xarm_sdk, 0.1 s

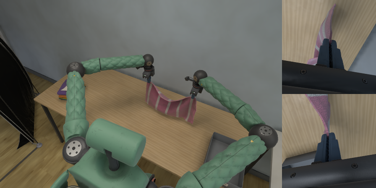R 863 -116 347, 9 6 -99, 100 1 9, 3. L 858 247 345, 9 -5 -99, 100 1 9, 3. Base. Camera -189 -260 1332, 63 35 -70, 49 -87 1
right.set_servo_cartesian([862.6, -115.7, 346.7, 174.8, -3.3, 91.0])
right.set_gripper_position(20)
left.set_servo_cartesian([857.8, 246.9, 345.2, 174.9, 3.0, 90.5])
left.set_gripper_position(22)
base.move(0.0, 0.0, 0.0)

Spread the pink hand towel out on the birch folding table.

right.set_servo_cartesian([862.5, -115.8, 346.8, 174.9, -3.3, 90.9])
right.set_gripper_position(0)
left.set_servo_cartesian([857.8, 246.8, 345.3, 174.9, 2.9, 90.5])
left.set_gripper_position(2)
